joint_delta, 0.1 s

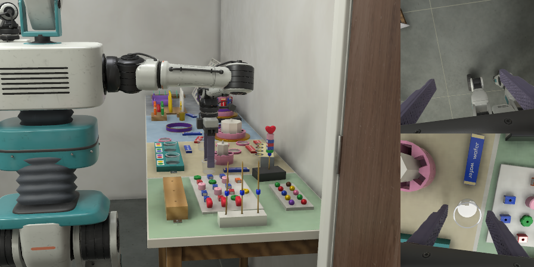R joints 100 100 -116 111 -97 76 -77, 303 -508 45, -1 0 -100, -100 1 1, 76. L joints 120 41 -95 105 -64 99 -115, 406 172 312, 0 0 -100, 0 -100 0, 128. Torso joints 371. Base. Camera -1308 -262 556, 96 -13 -24, -13 -99 0

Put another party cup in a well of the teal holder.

R495498495498498489501500 B500500500
